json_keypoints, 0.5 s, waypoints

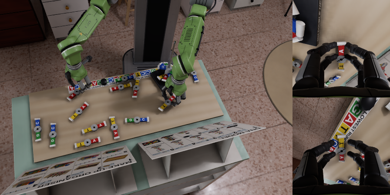R 511 -429 51, 3 -3 -100, 68 73 0, 32, tips 18 -24 146, 18 24 146, -18 24 147, -18 -24 147. L 593 -2 43, 3 -3 -100, 75 67 0, 19, tips 18 17 146, 18 -18 146, -18 -17 146, -18 18 146. Base. Camera 1161 -223 1063, -49 9 -87, 7 100 6
{"right": {"points": [507.3, -425.6, 171.3, 493.2, -448.3, 51.5, 528.7, -409.9, 51.4], "thumb": [18.1, -24.0, 146.1], "index": [18.4, 24.3, 146.2], "middle": [-18.4, 24.4, 146.6], "ring": [-18.4, -24.1, 147.0]}, "left": {"points": [589.2, 1.8, 162.9, 607.4, 10.9, 43.1, 578.7, -14.8, 43.0], "thumb": [17.8, 16.9, 146.4], "index": [18.4, -17.7, 146.0], "middle": [-18.4, -16.6, 146.5], "ring": [-18.4, 17.6, 146.3]}, "base": [0.0, 0.0, 0.000]}

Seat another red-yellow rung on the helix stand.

{"right": {"points": [506.7, -425.5, 171.6, 492.6, -448.3, 51.8, 528.2, -409.8, 51.7], "thumb": [18.0, -24.1, 146.1], "index": [18.4, 24.3, 146.1], "middle": [-18.4, 24.3, 146.7], "ring": [-18.4, -24.2, 146.9]}, "left": {"points": [576.2, 6.3, 278.5, 588.7, 7.4, 158.6, 570.1, -6.1, 158.8], "thumb": [18.9, 2.9, 140.3], "index": [18.4, 2.3, 138.0], "middle": [-18.4, 4.4, 137.5], "ring": [-18.4, -2.5, 137.3]}, "base": [0.1, -0.1, 0.000]}
